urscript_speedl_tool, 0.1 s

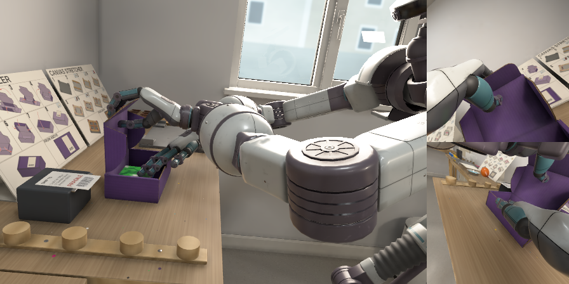R -59 388 873, 3 95 -30, -75 -18 -63, 35, tips 73 128 92, 38 177 120, 6 189 126. L -232 207 829, -83 56 2, 56 83 -1, 15, tips 22 -48 150, 30 -84 154, 6 -83 154. Base. Camera 1227, 3 28 96, 99 -10 0

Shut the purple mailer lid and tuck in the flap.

speedl(in_tool([0.000, 0.000, 0.000, 0.00, 0.00, 0.00]), a=5) # right
rq_move(212) # right
set_thumb([0.000, 0.000, 0.000]) # right
set_index([0.000, 0.000, 0.000]) # right
set_middle([0.007, 0.010, -0.003]) # right
speedl(in_tool([-0.004, -0.057, -0.092, 0.00, 0.00, 0.00]), a=5) # left
rq_move(223) # left
set_thumb([0.000, 0.000, 0.000]) # left
set_index([0.000, 0.000, 0.000]) # left
set_middle([0.000, 0.000, 0.000]) # left
set_base([0.000, 0.000, 0.00])
